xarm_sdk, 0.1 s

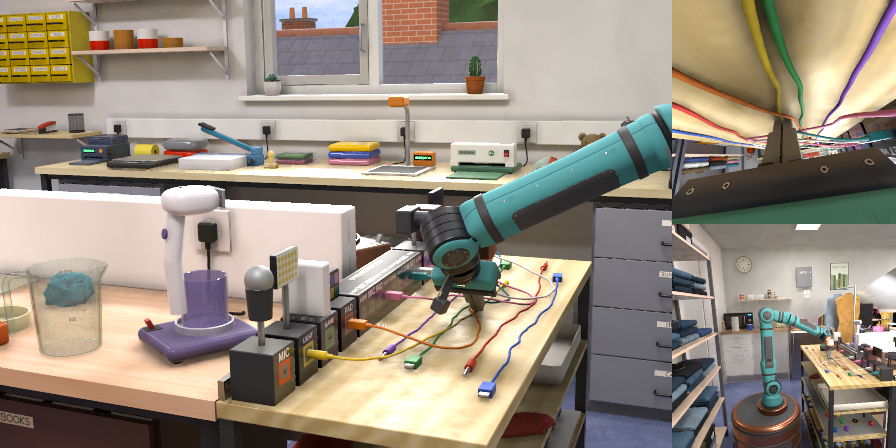R 528 113 16, 21 -68 -70, 95 30 0, 1. Base. Camera -344 1385 471, 68 -70 -19, -72 -69 -3
arm.set_servo_cartesian([528.4, 113.0, 16.0, -179.7, 45.3, 107.5])
arm.set_gripper_position(4)
base.move(0.0, 0.0, 0.0)

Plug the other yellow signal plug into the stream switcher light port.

arm.set_servo_cartesian([510.2, 126.4, 25.9, -179.6, 45.3, 109.6])
arm.set_gripper_position(2)
